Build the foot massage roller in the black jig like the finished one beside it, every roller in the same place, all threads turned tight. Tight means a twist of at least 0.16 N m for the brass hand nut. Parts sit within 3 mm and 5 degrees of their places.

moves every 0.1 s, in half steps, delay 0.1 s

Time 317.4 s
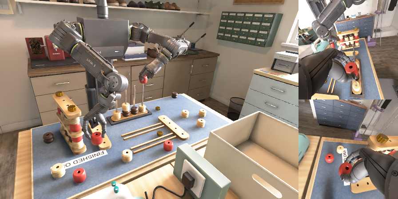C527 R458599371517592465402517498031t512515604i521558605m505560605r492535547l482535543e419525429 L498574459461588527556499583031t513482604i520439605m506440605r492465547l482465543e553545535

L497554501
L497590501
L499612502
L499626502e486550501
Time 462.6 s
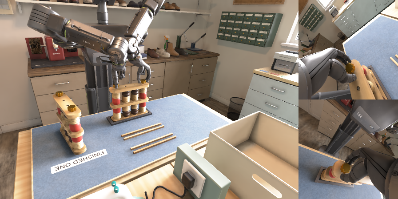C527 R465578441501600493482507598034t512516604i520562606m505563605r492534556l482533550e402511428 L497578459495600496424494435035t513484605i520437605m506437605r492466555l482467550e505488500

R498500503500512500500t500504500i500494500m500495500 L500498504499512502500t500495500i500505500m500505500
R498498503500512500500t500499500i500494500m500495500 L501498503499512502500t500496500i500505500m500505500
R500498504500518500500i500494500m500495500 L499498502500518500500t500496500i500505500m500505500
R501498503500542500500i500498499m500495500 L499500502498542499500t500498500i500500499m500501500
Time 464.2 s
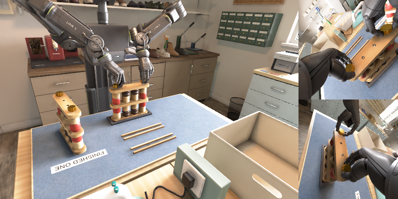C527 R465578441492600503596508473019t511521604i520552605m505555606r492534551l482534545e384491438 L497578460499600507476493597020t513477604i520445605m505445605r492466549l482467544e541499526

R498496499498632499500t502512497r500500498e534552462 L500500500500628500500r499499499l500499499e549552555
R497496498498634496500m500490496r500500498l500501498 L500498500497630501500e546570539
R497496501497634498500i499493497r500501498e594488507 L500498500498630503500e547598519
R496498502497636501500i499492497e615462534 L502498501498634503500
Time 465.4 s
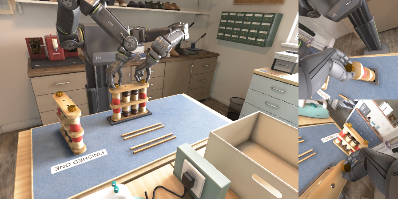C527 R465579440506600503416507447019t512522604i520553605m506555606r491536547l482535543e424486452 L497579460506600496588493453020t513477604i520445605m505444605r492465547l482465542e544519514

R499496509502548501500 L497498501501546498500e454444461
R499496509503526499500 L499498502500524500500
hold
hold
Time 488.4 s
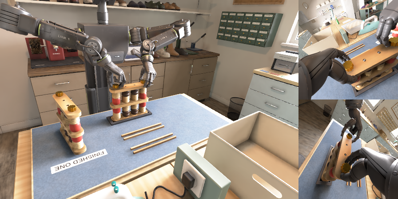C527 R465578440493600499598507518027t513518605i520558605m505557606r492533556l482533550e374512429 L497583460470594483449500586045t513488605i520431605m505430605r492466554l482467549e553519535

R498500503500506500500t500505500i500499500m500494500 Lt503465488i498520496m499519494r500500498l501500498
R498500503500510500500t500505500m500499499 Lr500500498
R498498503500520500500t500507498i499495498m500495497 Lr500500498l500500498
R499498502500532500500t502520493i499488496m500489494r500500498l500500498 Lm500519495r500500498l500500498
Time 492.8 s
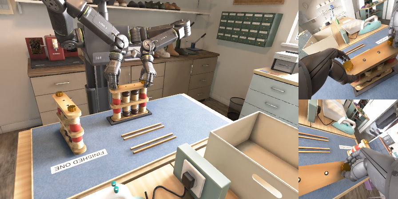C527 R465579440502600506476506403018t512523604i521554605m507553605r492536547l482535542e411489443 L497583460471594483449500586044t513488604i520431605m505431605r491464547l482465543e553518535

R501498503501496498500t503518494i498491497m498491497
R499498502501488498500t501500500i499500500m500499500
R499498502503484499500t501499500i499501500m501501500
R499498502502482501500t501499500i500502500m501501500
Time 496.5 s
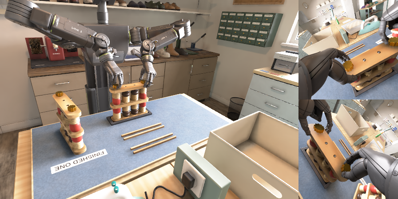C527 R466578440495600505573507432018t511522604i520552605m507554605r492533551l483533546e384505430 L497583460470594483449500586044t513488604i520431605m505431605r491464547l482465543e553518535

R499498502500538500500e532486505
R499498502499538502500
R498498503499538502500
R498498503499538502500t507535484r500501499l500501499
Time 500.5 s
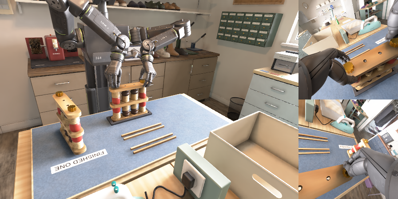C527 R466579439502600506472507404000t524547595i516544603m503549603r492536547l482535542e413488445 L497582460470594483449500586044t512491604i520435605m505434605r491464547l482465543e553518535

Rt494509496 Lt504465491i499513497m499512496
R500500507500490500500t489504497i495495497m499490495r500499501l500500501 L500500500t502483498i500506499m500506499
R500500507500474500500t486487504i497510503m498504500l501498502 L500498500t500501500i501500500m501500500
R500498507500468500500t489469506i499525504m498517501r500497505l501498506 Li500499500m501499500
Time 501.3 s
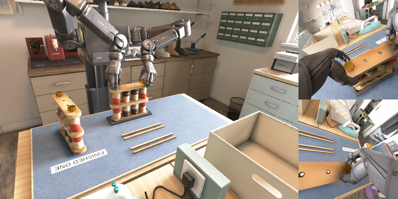C527 R466578440500600507489507401047t516509603i519569607m506568605r492534553l482533549e409488444 L497582460470594483449500586050t513494604i520431605m505431605r491464547l482465543e553518535

R472432500501484498500t501502501l500500501 L513410524500514500500t500505500i500493500m500491500r500502505l500501503
R448432497500472500500t502503501r500500502e400472508 L534414553500530500500t500501501i500497500m500496500r500500504l501502505
R424442494500458500500t499503501i501499499e367484504 L556432582500548500500m500501500r500500502l500501503
R406452493500446500500e338502501 L567452598500560500500r500500502l500500502
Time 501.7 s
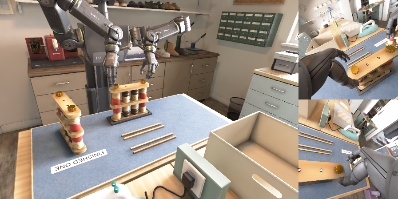C527 R460568439500600507501507400052t514506604i519571606m505571605r492534555l482533550e393483445 L501568465469594486458499591063t513499604i520424605m506423605r491465551l482467547e554515553

R398458490500442500500 L567462598499562502500t500499500l500500501
R403464491500444500500e323556499 L554470581497554501500t500499500r500500502l500500501
R412470491500450500500e338578498 L540480561499542502500r500500502l500500501
R428476492499460502500e372580500 L526488539500526500500l501500501
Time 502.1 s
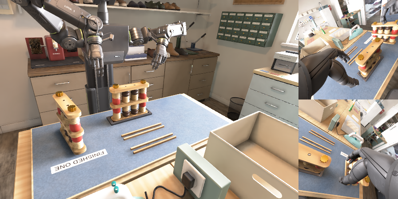C527 R444560438498600507533507406050t513508604i520570605m505571605r492534555l482533550e363490445 L512562481466594496489500599061t513498604i520424605m506424605r491465553l481467548e553527576

R446482493499470502500e407568503 Ll501500501
R467488497499482502500e445546502 Lr500501501
Ll500500501
hold
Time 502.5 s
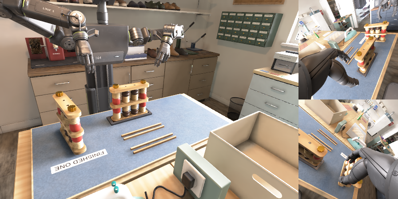C527 R436558437497600506548507412050t513508605i520570605m505571605r492534555l482533550e351498445 L514561484466594499498500600061t513497604i520424605m506424605r491466555l482467549e553529579

hold
hold
hold
hold
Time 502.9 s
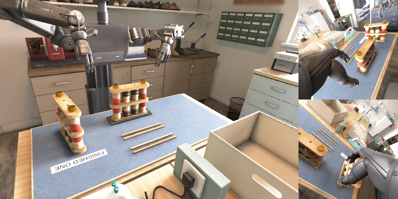C527 R436557437497600506549507413050t513508605i520570605m505571605r492534555l482533550e350499445 L514561484466594499498500600061t513497604i520424605m506424605r491466555l482467550e553529579

hold
hold
hold
hold
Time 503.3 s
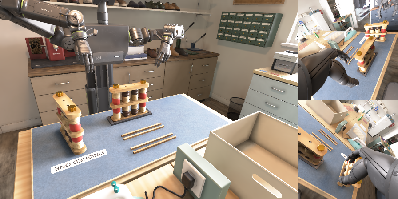C527 R436557437497600506549507413050t513508605i520570605m505571605r492534555l482533550e350499445 L514561484466594499498500600061t513497604i520424605m506424605r491466555l482467550e553528579

hold
hold
hold
hold
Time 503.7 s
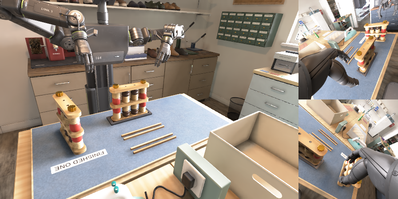C527 R436557437497600506549507413050t513508605i520570605m505571605r492534555l482533550e350499445 L514561484466594499498500600061t513497604i520424605m506424605r491466555l482467550e553528579

done
